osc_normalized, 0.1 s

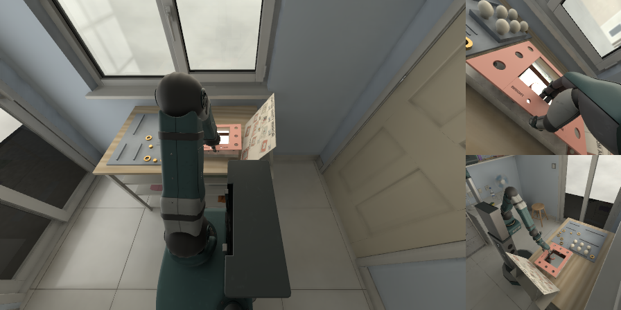R 40 -509 832, -4 -5 -100, -1 -100 5, 40, tips 15 19 124, 21 74 126, 5 75 125. Base. Head -90 52. Camera -64 97 1528, 0 -62 -79, -100 0 0

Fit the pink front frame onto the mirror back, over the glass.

[0.000, 0.000, 0.000, 0.000, 0.000, 0.000, 0.47, 0.000, 0.000, 0.000, 0.000, 0.000, 0.000, 0.000, 0.000, 0.000, 0.004, 0.000, 0.000, 0.000, 0.000]
